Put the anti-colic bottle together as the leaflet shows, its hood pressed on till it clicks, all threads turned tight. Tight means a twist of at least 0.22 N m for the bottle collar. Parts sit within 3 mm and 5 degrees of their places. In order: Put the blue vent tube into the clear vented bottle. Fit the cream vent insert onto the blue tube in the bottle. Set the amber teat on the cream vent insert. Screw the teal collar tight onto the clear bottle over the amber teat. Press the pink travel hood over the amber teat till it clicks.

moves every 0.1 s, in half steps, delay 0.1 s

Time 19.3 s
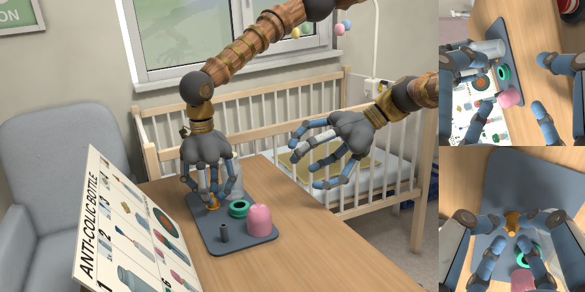C522 R481612445500600500598500481030t500475679i526500679m500524680r474500679e565501495 L544597446419557511550558565103t500562679i561500679m500439679r438500678e624520343

Rt500505500i494500500m500493500r506500500
Rt500505500i494500500m500493500r506500500
Rt500505500i494500500m500493499r506500500 Lt500480500i501500500m500499500r513500501
Rt500506500i494500500m500493499r506500500 Lt500478501r511500503
Rt500506499i494500499m500493499r507500499 Lt500478500r511500502
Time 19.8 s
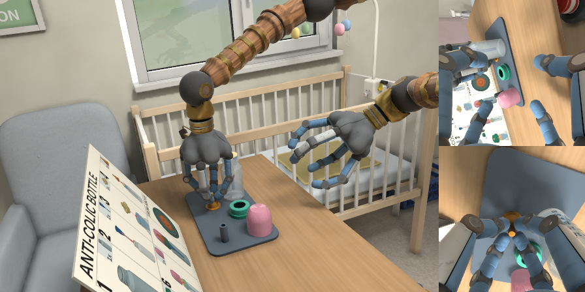C522 R481612445500600500598500481012t500483679i518500680m500515679r483500680e565501495 L544597446419557511550558565093t500551680i562500679m500439679r444500679e624520343

Ri493500499m500494499r507500499 Lt500489499r514500500
Rt500500499i498500499m500499499r507500499 Lr516500498
Rt500504498i495500497m500494496r505500497 Lr513500498
Rt500506497i493500495m500491495r506500495
hold
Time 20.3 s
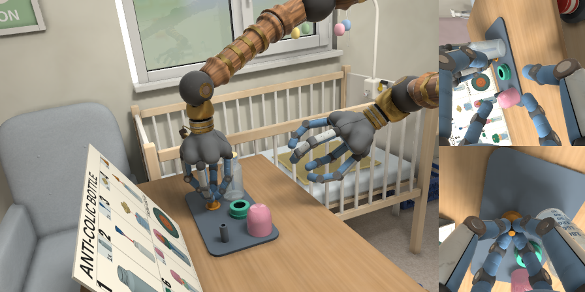C522 R481612445500600500598500481008t500485679i515500680m500513680r487500680e565501495 L544597446419557511550558565077t500535679i562500679m500438679r463500679e624520343

Rm500492496
Rr506500497
hold
hold
R504470500500502500500
R504440500e497468504
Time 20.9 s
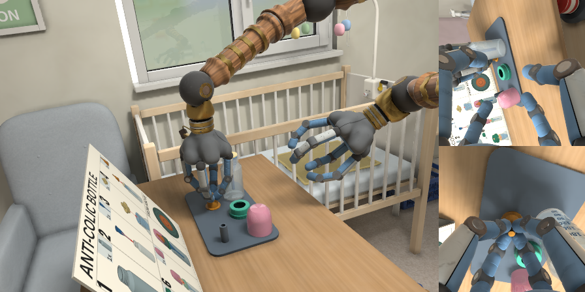C522 R481612445500600500598500481007t500485679i514500679m500512679r487500679e565501495 L544597446419557511550558565077t500535679i562500679m500438679r465500679e624520343

R506414501500504500500e497448510
R508398501500506500500
R510390503500506500500
R517394508500504498500e504446520
R526402515500504498500e514444529
